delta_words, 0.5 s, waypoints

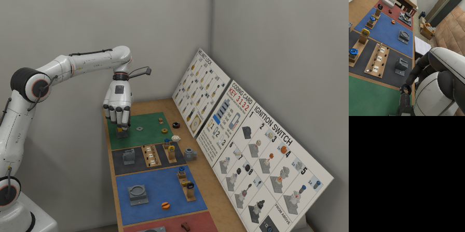R -206 723 1197, 0 100 -3, -2 -3 -100, 11, tips 24 42 154, 25 87 157, 9 62 97, -14 58 86, -30 57 78. Base. Camera 800, -1 49 87, 100 1 0

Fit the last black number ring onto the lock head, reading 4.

R left 4 up 15 away 8 ccw 22 close 3t500502499i500497499m500500500r500500500l501500500 B500500500
